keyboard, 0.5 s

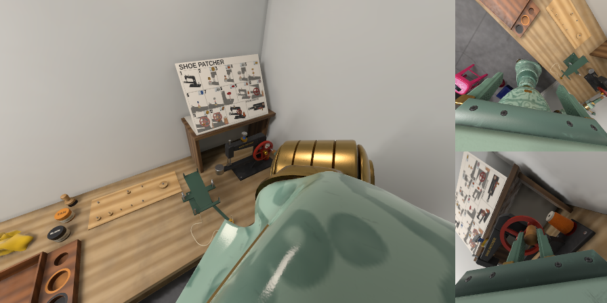R 261 541 572, -49 0 87, 61 71 34, 24. L -336 83 66, 0 100 0, 50 0 87, 110. Base. Head -60 42. Camera 1450, 0 67 74, 100 0 0

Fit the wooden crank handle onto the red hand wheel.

R> a6 w10 x11
